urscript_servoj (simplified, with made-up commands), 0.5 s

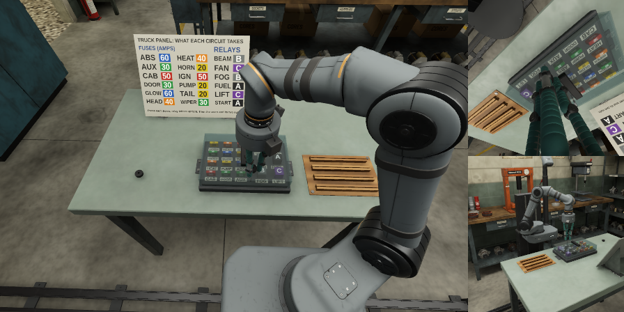R joints 56 -106 16 98 -22 78 -157, 369 128 108, 0 0 -100, -7 100 0, 24. Torso joints 622. Base. Head 2 54. Camera 14 171 647, 59 2 -81, 3 -100 0
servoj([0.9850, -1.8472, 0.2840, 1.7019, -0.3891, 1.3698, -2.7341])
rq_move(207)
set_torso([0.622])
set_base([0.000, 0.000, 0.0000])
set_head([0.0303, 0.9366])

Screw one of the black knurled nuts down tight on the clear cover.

servoj([0.9929, -1.8571, 0.2982, 1.7188, -0.3751, 1.3310, -2.7165])
rq_move(226)
set_head([0.0281, 0.9365])
